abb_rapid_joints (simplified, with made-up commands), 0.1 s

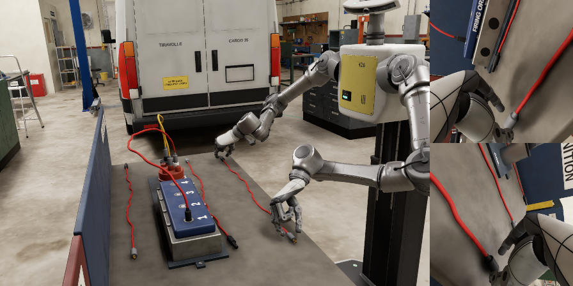R joints 24 54 -54 114 1 -89 50, 571 -382 30, -1 -57 -82, 100 -1 -1, 18, tips 15 27 134, 17 75 136, 6 47 80, -11 43 71. L joints 28 52 -59 114 1 -92 53, 575 349 30, 0 57 -82, -100 0 0, 18, tips 15 -27 134, 17 -75 135, 7 -47 80, -11 -43 71. Torso joints 830. Base. Camera 1011 1219 604, -23 -93 -29, -96 26 -5
T_ROB_R: MoveAbsJ [24.2,53.5,-54.4,114.2,1.2,-89.2,50.4], v10, fine, tool0;
T_ROB_R: g_MoveTo 17.7;
T_ROB_R: Set_thumb [14.7,26.9,134.2];
T_ROB_R: Set_index [16.5,74.6,135.7];
T_ROB_R: Set_middle [6.4,46.9,80.4];
T_ROB_R: Set_ring [-10.5,43.3,71.4];
T_ROB_L: MoveAbsJ [27.9,51.6,-59.3,114.4,0.9,-91.9,52.9], v10, fine, tool0;
T_ROB_L: g_MoveTo 17.7;
T_ROB_L: Set_thumb [14.7,-26.9,134.2];
T_ROB_L: Set_index [16.6,-74.7,135.3];
T_ROB_L: Set_middle [6.6,-47.0,80.4];
T_ROB_L: Set_ring [-10.7,-43.3,71.2];
Set_torso [829.8];
Set_base [0.0,0.0,0.0];

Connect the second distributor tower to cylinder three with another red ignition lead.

T_ROB_R: MoveAbsJ [24.0,53.3,-55.8,112.7,0.2,-87.7,51.7], v100, fine, tool0;
T_ROB_R: g_MoveTo 17.5;
T_ROB_R: Set_thumb [15.2,26.8,134.2];
T_ROB_R: Set_index [16.3,74.9,135.7];
T_ROB_R: Set_middle [6.2,46.7,80.0];
T_ROB_R: Set_ring [-10.5,43.3,71.1];
T_ROB_L: MoveAbsJ [27.3,51.1,-59.9,112.8,-0.2,-90.3,53.4], v100, fine, tool0;
T_ROB_L: g_MoveTo 17.6;
T_ROB_L: Set_thumb [15.0,-27.0,134.2];
T_ROB_L: Set_index [16.5,-74.4,135.3];
T_ROB_L: Set_ring [-10.7,-43.3,71.3];
Set_torso [828.7];
Set_base [-0.1,0.0,0.0];
